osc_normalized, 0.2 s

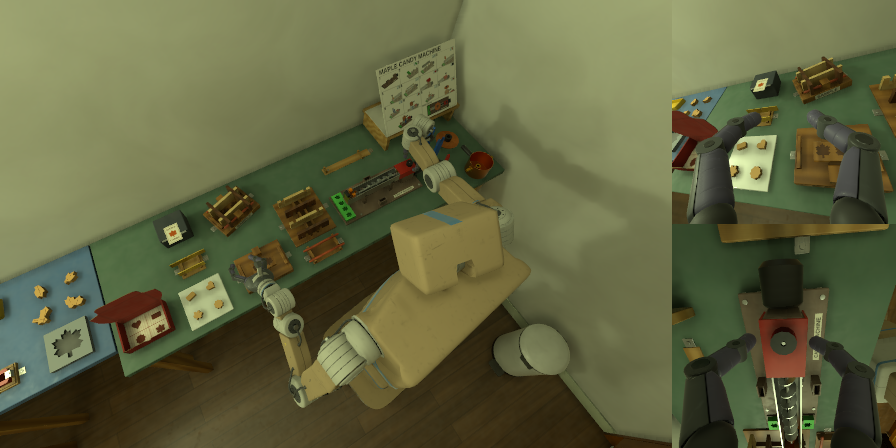R 485 -493 110, 1 0 -100, -97 25 -1, 59, tips 0 -40 146, 0 36 146. L 481 339 240, 92 10 -37, -1 -96 -28, 51, tips 0 34 145, 0 -33 146. Base. Camera -12 335 1303, 35 -28 -89, -62 -78 1

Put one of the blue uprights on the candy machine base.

[0.000, 0.000, 0.000, 0.000, 0.000, 0.000, -0.06, 0.000, 0.011, 0.001, 0.000, 0.000, 0.000, 0.000, 0.000, 0.000, 0.000, 0.000, 0.000, 0.19, 0.000, 0.000, 0.000, 0.000, 0.000, 0.000, 0.000, 0.000, 0.000]
